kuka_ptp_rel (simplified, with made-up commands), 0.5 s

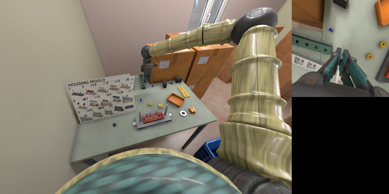R joints 123 34 48 98 115 66 -37, 779 -181 131, 1 -1 -100, -100 7 -1, 6. Torso joints 574. Base. Head -13 46. Camera 129 -19 623, 68 -16 -72, -23 -97 0

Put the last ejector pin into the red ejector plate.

PTP_REL {A1 6.56, A2 5.72, A3 -2.65, A4 16.16, A5 -3.48, A6 -2.39, A7 11.43}
GRIP(0.3)
